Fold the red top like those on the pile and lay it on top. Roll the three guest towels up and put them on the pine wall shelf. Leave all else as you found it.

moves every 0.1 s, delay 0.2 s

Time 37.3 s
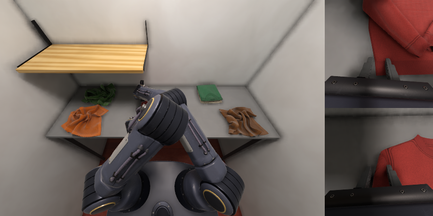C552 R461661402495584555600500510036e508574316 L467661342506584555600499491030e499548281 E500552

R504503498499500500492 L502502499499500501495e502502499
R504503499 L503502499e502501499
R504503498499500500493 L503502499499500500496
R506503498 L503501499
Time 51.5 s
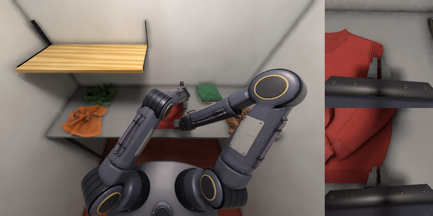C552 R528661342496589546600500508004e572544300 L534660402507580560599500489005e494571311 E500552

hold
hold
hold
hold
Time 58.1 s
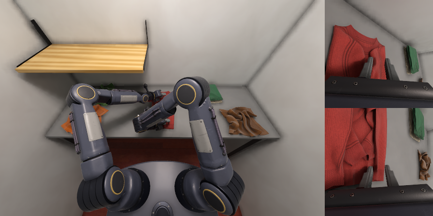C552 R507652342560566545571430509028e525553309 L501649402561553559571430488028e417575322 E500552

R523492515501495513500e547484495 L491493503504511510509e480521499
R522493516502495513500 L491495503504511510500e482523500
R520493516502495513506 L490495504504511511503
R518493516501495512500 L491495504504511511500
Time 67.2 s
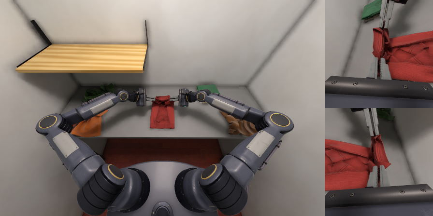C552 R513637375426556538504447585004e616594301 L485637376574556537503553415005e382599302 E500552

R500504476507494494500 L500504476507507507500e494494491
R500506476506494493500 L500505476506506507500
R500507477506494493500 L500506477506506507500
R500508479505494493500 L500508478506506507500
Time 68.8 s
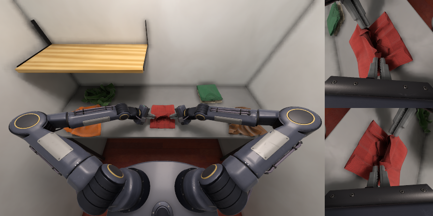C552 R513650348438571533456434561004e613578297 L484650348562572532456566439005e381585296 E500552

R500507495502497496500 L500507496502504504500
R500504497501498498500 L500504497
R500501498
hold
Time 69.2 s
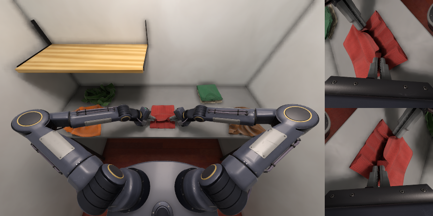C552 R513654347441574532449435557004e612577298 L485654347559574531448565444005e382584298 E500552

hold
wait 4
R500500496 L500501496
R501502492 L499502493
R501502490 L499502491
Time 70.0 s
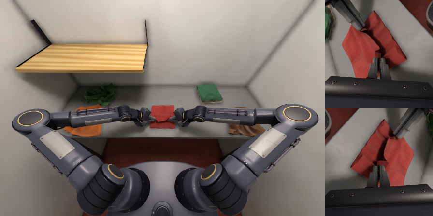C552 R513654346441574531449435557004e612577298 L485654346559574531449564443005e382584298 E500552

R501502491 L499502490e499501498
R500502492 L499502491e498502498
R501503492500500500524 L499502491500500500523
R501501494
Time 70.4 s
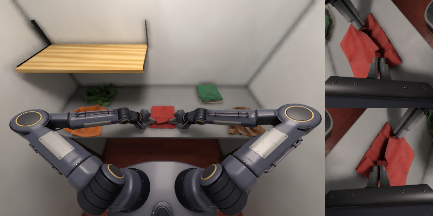C552 R513655343441574531449435557004e612576297 L484655343559574531449564443005e382584297 E500552

hold
hold
hold
hold
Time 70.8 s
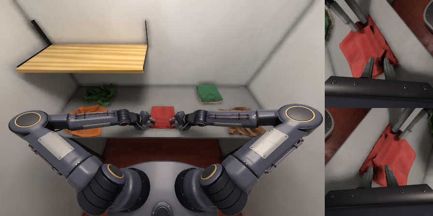C552 R514656341441574531449435557028e612575297 L484656342559574531449564443028e381584296 E500552

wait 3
R501499497 L499499496
R502499494 L498499494
R503498493 L496498493
R504497493500501500500 L496497493500499500500
R505494494498504501500 L494494494498496499500
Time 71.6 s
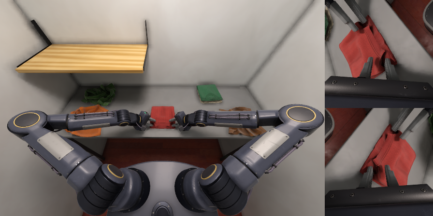C552 R514655340441574531449435557028e613574295 L483655340559574531449564443028e381583295 E500552

R507491494496507501500 L493491494496493499500
R508487494495509502500 L492487494495491498500
R508485494495510502500 L492485495495490498500
R507486495495510502500 L493486496494490498500
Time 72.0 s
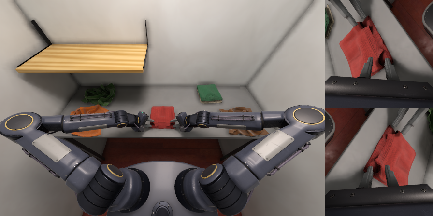C552 R517653338442575533454437563028e613570290 L481653338558575532453563438028e380579290 E500552

R505490498494510502500 L495490497494490498500
R503495499492512503500 L497494498493488497500e502492496
R502498500491515504503e493490500 L499498499491485497503e504493500
R501500499491517504500 L499500500490483496500
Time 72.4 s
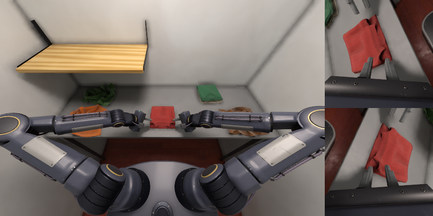C552 R519648337445576535468443575028e612564286 L478648337555576534467558425028e380574286 E500552

R501500499490518504504 L500500500490482496504
R500499500490517503500e493494503 L499500500491482496500
R501500501490518503500 L499500500490483497500
R501500500490518504500 L499500500490483497500
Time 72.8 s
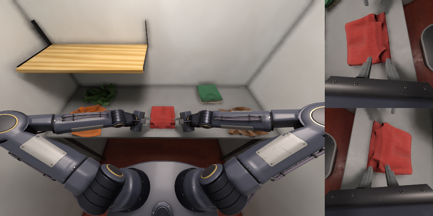C552 R520648337450578537491453588032e608560286 L478648337551578537491547412032e383570287 E500552

R501500500490517504503 L500500500490483496503
R501500500490517504500e497499505 L500500500490482496500e504499506
R501500501490518504500 L499500501490482496500
R500500501490518504500 L500500501490483496500
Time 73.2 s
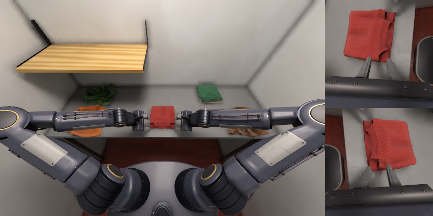C552 R520648338454581538513464592035e606558288 L478648338546581537512536407035e385568289 E500552

R500500501491517504503 L500500501490483496503
R500500501491517504500 L499500501490483497500
R501500501490517503500 L499500501490482497500
R500500501490518504500 L500500501490482496500
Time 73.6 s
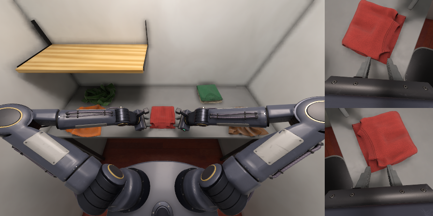C552 R520648338460584537540480589038e604558289 L477648338541584536539520410038e387567291 E500552

R500500502490518504503e497502507 L501500502490482496503
R500500502490517504500 L500500503490483496500e504501507
R500500503490517504500 L500500503490483497500
R500500503490517503500 L501500502491483497500
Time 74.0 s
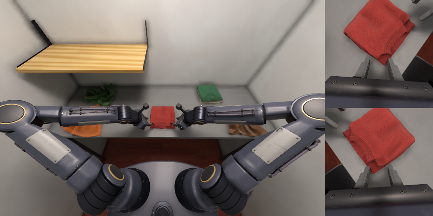C552 R520649339464586535560493580041e603558292 L477649339537587534559506420041e390566294 E500552

R499500503490517503503 L501500503491483496503
R499500503490517504500 L501500504490483496500e503503507
R499500504491517504500 L501500504490483496500e503504507
R499500505491518504500 L502500504490483496500e505503508
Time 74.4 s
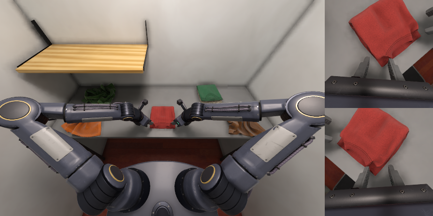C552 R520649341467590530579509560044e601558294 L478649341533589530579491439044e392566296 E500552

R498500505490518504503 L501500505490482496503e505501507
R498500505490517504500 L501500505490483497500e505502508
R498500506490517504500 L502500506490483497500
R498500506490517503500 L503499506490483496500
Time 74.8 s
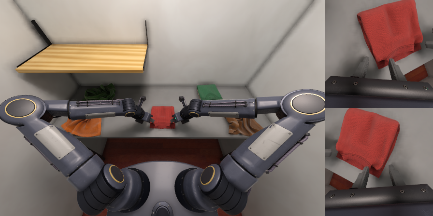C552 R519649343469592526590519540047e599558297 L478649343531591526589481459047e394566299 E500552

R498500507490517503503 L503500507490482496503
R498500507490518504500 L503500507490482496500
R497500507491516504500e498506508 L503500508491484497500
R498500504495510502500e500506506 L501499504495490498500
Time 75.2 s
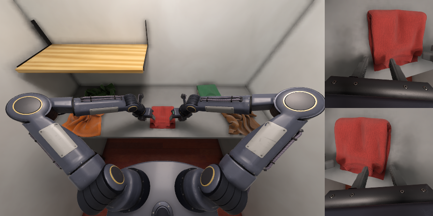C552 R519649346470593520595528513050e597560300 L479649346530593520595472486050e396567302 E500552

Re500503503 L500499501
L500499499
hold
R500499499500501500497 L499499499
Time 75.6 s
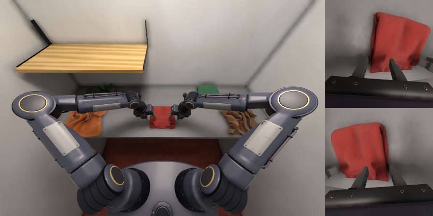C552 R518649348470594518595531499050e597561302 L480649348531594517595469500050e397567303 E500552

R496499498498507500497 L490498499500501501500
R492499497497514499500 L481497498500502503497e490500490
R489499496496517499500 L476497498500503504500e488500488
R490500496496518499500 L476496498501503504500e489499487
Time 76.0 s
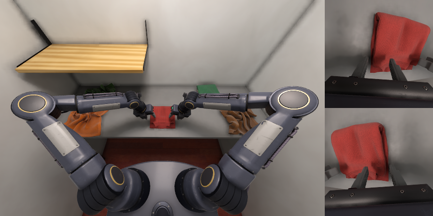C552 R517649347471594518595531493050e594559302 L477649348530594517595470499050e395567301 E500552

R491500496495518499500 L476496498501503503500
R491500496495518499497 L476496497500503504500
R491500496496518498500 L475497498500503504500
R492500497496518498500 L476496498500503504497
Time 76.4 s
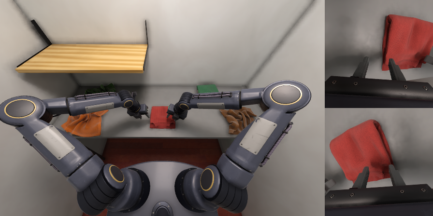C552 R512650346478596518589527464044e587555305 L466648347525595516597475494047e391566295 E500552

R492499497496518499500 L475496498501502503500
R493500496496517499500e487499507 L477496498501502503500
R493500496495517499500 L477497498500503504500
R493500496495518499496 L476496498500503504500e493499487
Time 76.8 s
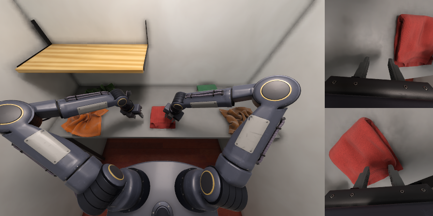C552 R509650345485597517578522442044e580553307 L456646347521596516598480491044e388564289 E500552

R493501497496518499500 L476496498500503504500e493500487
R493501496496518499495 L476496498501502504497e494499486
R494500497496518499500 L476496498501502504500
R495500497495518499500 L476496498500503504500
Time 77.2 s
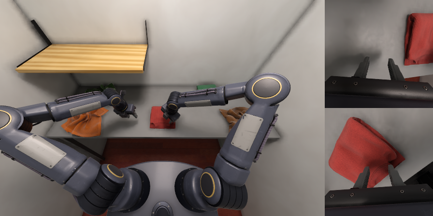C552 R506650344490599514561517422039e574553309 L446645346517597516598485487044e386563283 E500552

R495501497496517498500 L476496497500503504500
R494501497496518499497 L478496498500503503500
R494501496496518499500 L486497498
R495501497495518499500 L495499499500500501500
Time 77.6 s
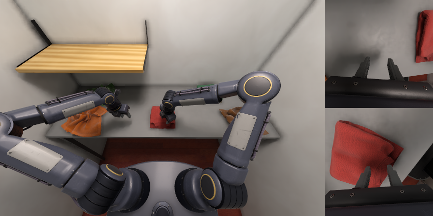C552 R504651343495599510543511410036e568552311 L438644345513598515598490483041e384561277 E500552

R496501498495517499500
R496501498496517499500e492504506
R496501497496518499500
R496502498496516499497
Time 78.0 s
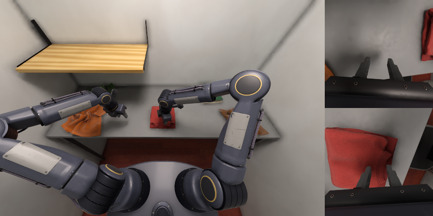C552 R502651342498600504518505402036e564553313 L435644345512598515598491483041e384561277 E500552

R496507499497510499500
R496513499
R497517498500501500500
R498517499
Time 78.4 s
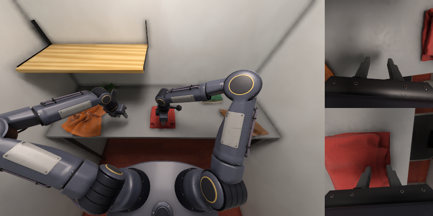C552 R500654342500600499500499400035e561555315 L435644345512598515598491483041e384561277 E500552

R499514499
R500509499
R501505499
R501503500500500500495
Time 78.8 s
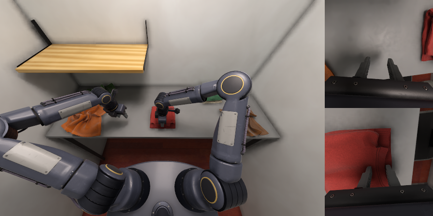C552 R499660342500600500499500400033e559557317 L435644345512598515598491483041e384561277 E500552

R501502501
R501501502500500500490
R501501502
R501501502500500500494
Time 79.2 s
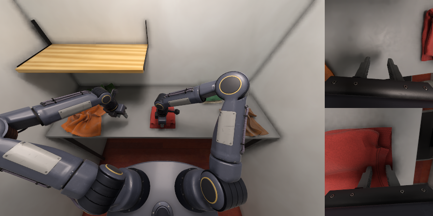C552 R499661342500600500499500400024e558558318 L435644345512598515598491483041e384561277 E500552

R501501503
R501500502500500500495
R501500502
R501500502500500500494
